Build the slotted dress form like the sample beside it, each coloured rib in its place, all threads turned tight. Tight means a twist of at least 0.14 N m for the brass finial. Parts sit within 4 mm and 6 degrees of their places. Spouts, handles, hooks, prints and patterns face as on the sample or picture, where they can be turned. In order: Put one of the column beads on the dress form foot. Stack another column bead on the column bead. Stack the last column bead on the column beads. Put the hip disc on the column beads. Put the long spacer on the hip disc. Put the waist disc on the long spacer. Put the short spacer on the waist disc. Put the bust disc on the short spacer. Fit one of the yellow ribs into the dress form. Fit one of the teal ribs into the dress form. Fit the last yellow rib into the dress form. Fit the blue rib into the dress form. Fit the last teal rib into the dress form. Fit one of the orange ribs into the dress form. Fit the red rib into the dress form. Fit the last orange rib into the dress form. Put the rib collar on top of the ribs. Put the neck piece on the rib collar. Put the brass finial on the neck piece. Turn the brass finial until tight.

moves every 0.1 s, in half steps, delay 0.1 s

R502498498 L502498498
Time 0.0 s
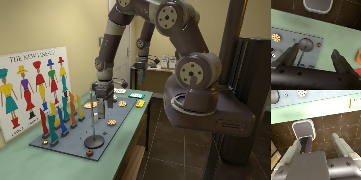C520 R513579487501600499523500597094e538459470 L468594418500600500477500403094e498479395

R502492498 L502494498
R502480498e500482500 L502480498e500482500
R502468498e496468502 L502468498e498468500
R502464498e494464504 L502464498e498466502
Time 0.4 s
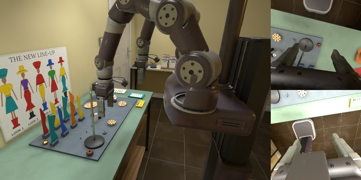C520 R513577487501600499523501597094e539458470 L468591419500600500477500403094e499477395

R502476498e498476502 L502476498e498476502
hold
R500496498
hold
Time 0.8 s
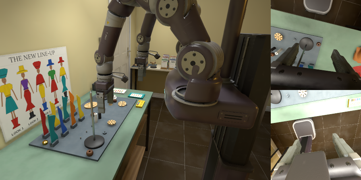C520 R513573487501600499523501597094e538452471 L468588418500600500477500403094e498472396

hold
hold
B500500498
B500500491
B500500478
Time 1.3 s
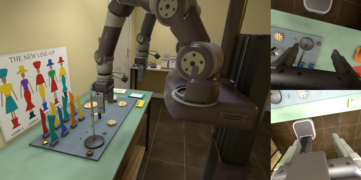C520 R514573487501600499523501597094e539452470 L468587419500600500477500403094e498472396

B500500465
B500500453
B500500443
B500500434
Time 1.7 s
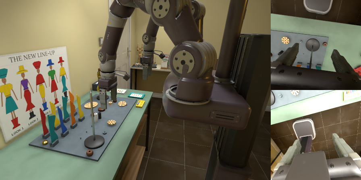C520 R524573493501600499534501594094e545452473 L471587430500600500466500406094e498472402

B500500428
B500500425
B500500423
B500500423
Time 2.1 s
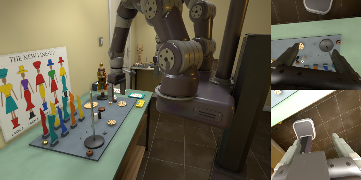C520 R544573501501600499554501584094e561452477 L479587451500600500447500415094e500472417

B500500426
B500500432
B500500440
B500500450
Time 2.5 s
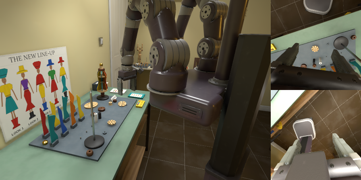C520 R566573504500600499570501571094e577452477 L492587470500600500430500429094e505472432

B500500461
B500500473
B500500486
B502498495
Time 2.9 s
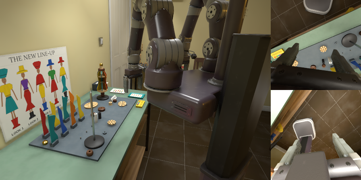C520 R577573504500600499577501563094e586452476 L499587477500600500423500436094e509472440

B507492497
B514485496
B521477493
B528470490
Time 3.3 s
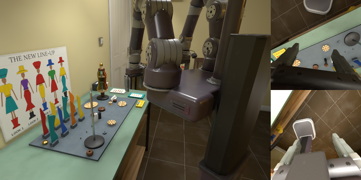C520 R578572508500600499578500562094e588452480 L501587483500600501422501437094e510472445

B534464488
B539459487
B542454486
B544451484
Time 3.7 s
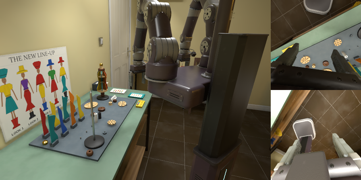C520 R586573531500600499580500560094e593452499 L507587508500600501420500440094e515472467

B546450483
L502498498 B547449483
B546449484
B544451484
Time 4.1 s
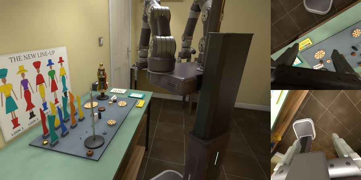C520 R597573559500600499583501555094e603452526 L517587540500600500417500444094e523472499

B541455485
B538460487
B533465489
B527470490
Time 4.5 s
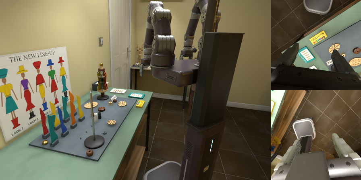C520 R608573583500600499585501552094e612452551 L527587568500600500415500448094e531472527

B521477492
B514485495
B507493498
hold
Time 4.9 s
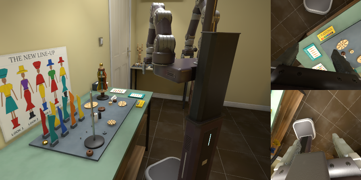C520 R613573594500600499587501550094e618452563 L532588581500600500414500450094e536472541

hold
hold
hold
hold
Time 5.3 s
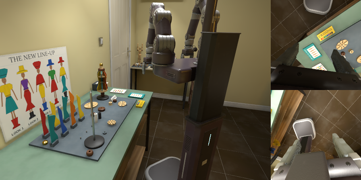C520 R612572593500600499586500550094e618452564 L532587579500600501414500450094e536472542

hold
hold
hold
L492504494498508498500
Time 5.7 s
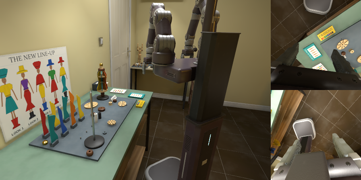C520 R613573594500600499586501550094e618452564 L532587580500600500414500450094e536472542

L482510495494518498500
L464522495488534496500
L448534490484550493500
L432544486478566495500
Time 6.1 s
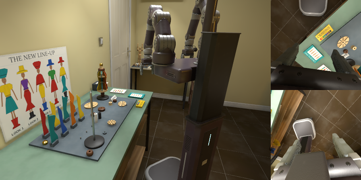C520 R613573594500600499586501550094e618452564 L527591579502600494406500467094e533475544

L418550485474578497500
L412554485472584501500
L410556485472584507460
L410554487474584513460
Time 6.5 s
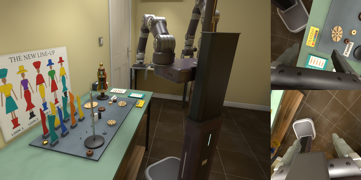C520 R612573594500600499587501550094e618452564 L510602577495597475403501523094e524489551

L408554489477584517465
L406556493479584519500
L406556497481586523500
L408556499485586527500
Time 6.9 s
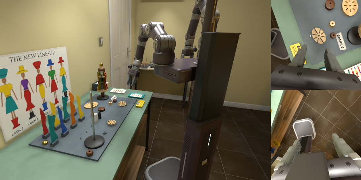C520 R613573594500600499586501550094e618452564 L490614575467589470434501575051e521504556

L412556503491584528500
L420556505495582528500
L428554507499578528500
L440550508501570524500
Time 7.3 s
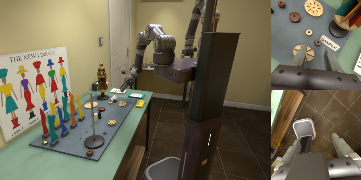C520 R613573594500600499586501550094e618452564 L471627575438578492488501599051e518517555

L454548508503562520500
L466544509507554516500
L476538507508546514500
L488530504508534510500
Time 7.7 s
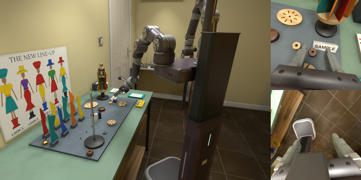C520 R612573594500600499587501550094e618452564 L461637577430568521530501595051e512530548

L498522502506524506500
L502510502
hold
hold
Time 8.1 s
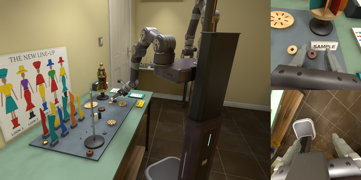C520 R612573594500600499586500550094e618452564 L459641578431564533543500590051e509537543

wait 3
L500498496
hold
hold
L500496498
hold
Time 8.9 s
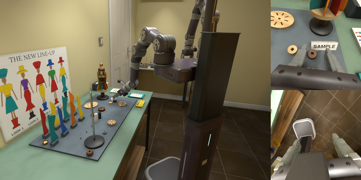C520 R612573594500600499586501550094e618452564 L460641577431565533543500590051e509537543

hold
L496508498
L490520496500500502500
L486530496
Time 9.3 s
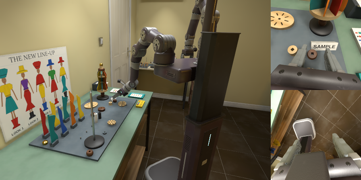C520 R613573594500600499586501550094e618452564 L459641577431564533543500590051e509538543

L486532496
L492528496
L498520498500502500460
L502510498500500500460
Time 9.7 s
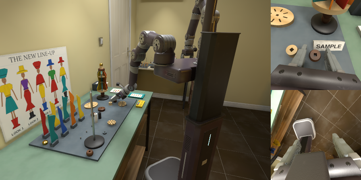C520 R612573594500600499586500550094e618452564 L456648577430564533543500590051e508545541

L502500498502500500460
L502498498500500500490
L500498498500500500490
L500498498500500500490
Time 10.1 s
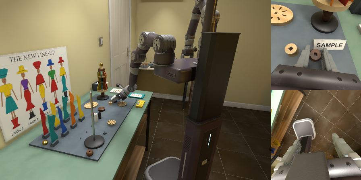C520 R613573594500600499586501550094e618452564 L457649577431564533543500590034e508547541

L500498498
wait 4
L500486498
L500474496
L498466486496498498500
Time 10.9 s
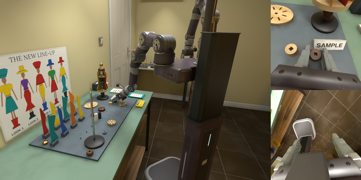C520 R612573594500600499586500550094e618452564 L457649577431564533543500590034e508546541

L497462474490494494500
L495466458482492489500
L494472446477490485500
L494474434473490479500
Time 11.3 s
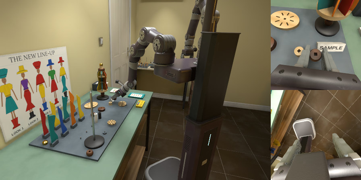C520 R612573594500600499586501550094e618452564 L456641572433569527541504591034e505535541

L495470428471492473500
L497468424471494467500
L501466418473494463500
L505464416477496463500
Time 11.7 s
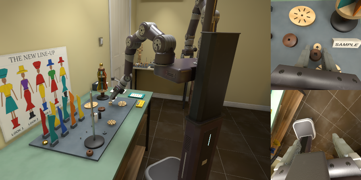C520 R612573594500600499586501550094e618452564 L455636557446584508538515591034e498521539

L505462416481498463500
L505462416487500468500
L507462420493500470500
L509462422499500474500
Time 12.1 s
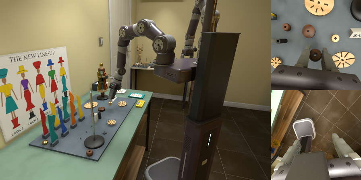C520 R612573594500600499587501550094e618452564 L456628540469595496541517590034e487506531

L507462422503500478500
L507460420507498482500
L507458418510498486500
L509456416516498491500
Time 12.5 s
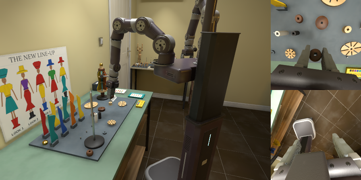C520 R612573594500600499586501550094e618452564 L457620524485599498543508590034e479496518

L509454414520496495500
L509454414522494499500
L507456418522494505500
L505458426520494513500
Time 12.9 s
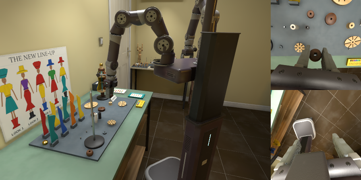C520 R612573594500600499586500550094e618452564 L458610506488599512540494591034e487488495

L502462432517494517500
L500464436517494523500
L498464438515496527500e572500454
L496462440513496530500e549492460
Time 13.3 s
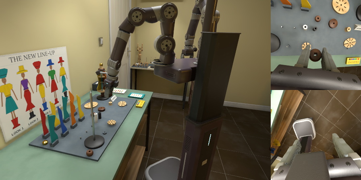C520 R612573594500600499586500550094e618452565 L459602491475594525538486591034e505487480

L496462440511496534500e533488461
L494464438509496538500e527492459
L494464438507496540500
L494464440503496538500
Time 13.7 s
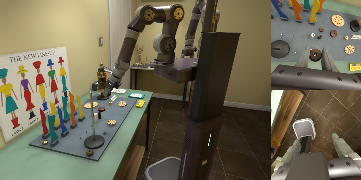C520 R612573594500600499586500550094e618452565 L458594478452582531538487591034e514485471

L496466444499498534500
Re500500498 L500470450497498528500e509496468
L500472454497498522500e501492468
L500472450498498512500
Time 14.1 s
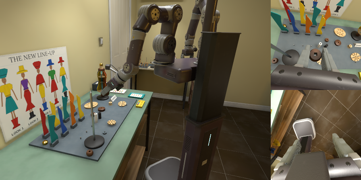C520 R612572594500600499587500550094e618452565 L458587466433567530538497592034e517485464

L502468438
L503460422500500500500
L501452410
L495456416500500500500
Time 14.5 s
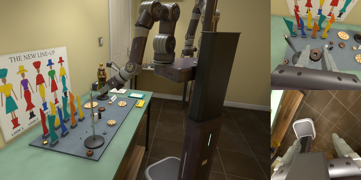C520 R612573594500600499586501550094e618452565 L458580452429564529538500593034e519481457

L488464432
L482476455
L481486477
L486492492
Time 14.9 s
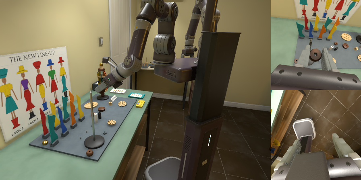C520 R613572593500600499587500550094e618452565 L456572437429564529538500593034e519478451

hold
hold
hold
hold
hold
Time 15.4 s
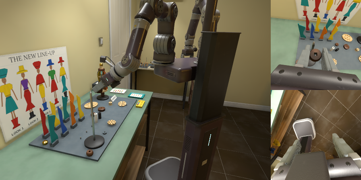C520 R612572594500600499586500550094e618452565 L455572436429564529538500593034e518478450

L502500502
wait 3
L500490502
L496482502
L484486505
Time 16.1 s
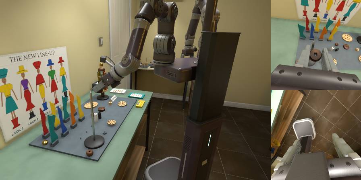C520 R612572593500600499586500550094e618452565 L455571436429564529538500593034e519478451

L470492509
L458496509498500500500
L454500508
L466502509498498500500
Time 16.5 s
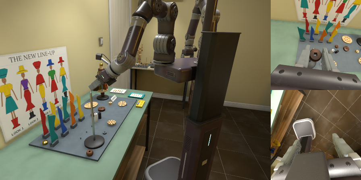C520 R613572594500600499586500550094e618452565 L449569438429564529538500593034e516477452

L482506505
L496512502
L502516500
L502520500
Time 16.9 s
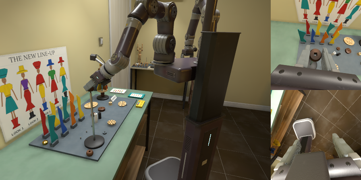C520 R612572594500600499586500550094e618452565 L443571439429565528537501593034e513479452

L502524500
L502534500
L502548502
L502572502
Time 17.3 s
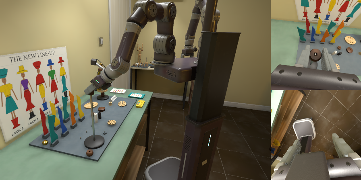C520 R612572594500600499586500550094e618452565 L444577438429565528537501593034e511483450

L502592502
L502608502
L502614502
L502618502
